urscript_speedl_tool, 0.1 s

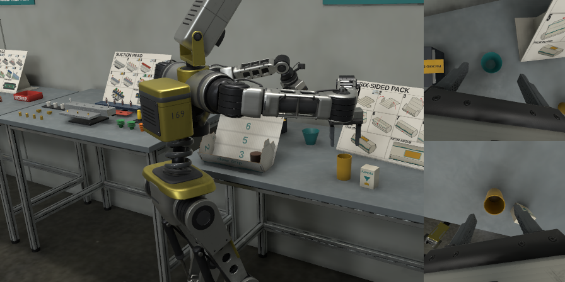R 431 608 1629, 0 100 0, 100 0 -7, 74. L 349 560 1987, 45 87 22, 44 0 -90, 97. Base. Camera 1545, -2 33 94, 100 6 0

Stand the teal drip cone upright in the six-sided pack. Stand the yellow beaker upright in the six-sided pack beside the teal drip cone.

speedl(in_tool([0.000, 0.000, 0.000, 0.00, 0.00, 0.00]), a=5) # right
rq_move(83) # right
speedl(in_tool([-0.075, -0.005, 0.177, 0.00, 0.00, 0.00]), a=5) # left
rq_move(29) # left
set_base([0.000, 0.000, 0.00])
